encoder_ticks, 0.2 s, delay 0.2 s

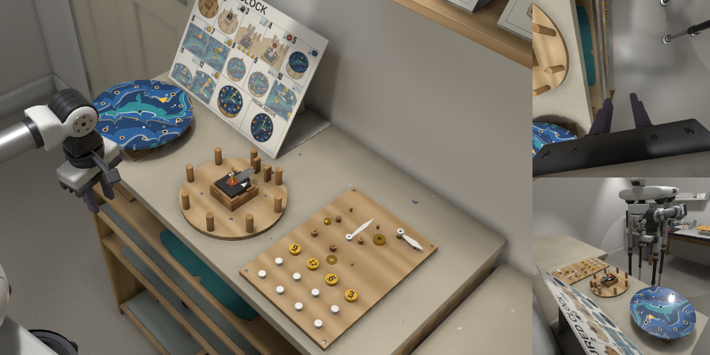R joints -96 109 81 110 70 89 -106, 604 277 115, 5 0 -100, -100 -1 -5, 31. Torso joints 585. Base. Camera 100 -437 1020, 58 39 -72, 57 -82 2
953,3286,2970,3297,2843,3060,844,31,585,0,0,2048

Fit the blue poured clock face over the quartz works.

886,3161,2933,3281,2952,2866,956,31,585,0,0,2048
